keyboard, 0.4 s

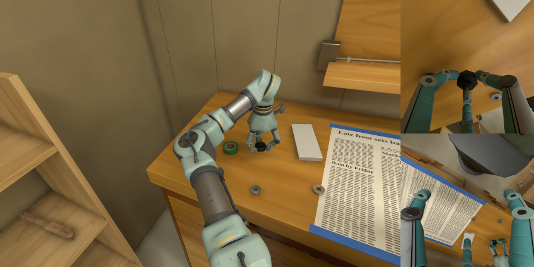R 349 349 217, 0 100 0, -87 0 48, 142, tips 0 -82 147, 71 41 147, -71 41 147. L 149 557 606, 1 100 2, 87 0 -48, 35, tips 0 25 146, 22 -13 146, -22 -13 146. Camera 631, -7 62 78, 99 12 0

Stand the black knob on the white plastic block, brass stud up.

L> d93 f1 w9 i1 x14
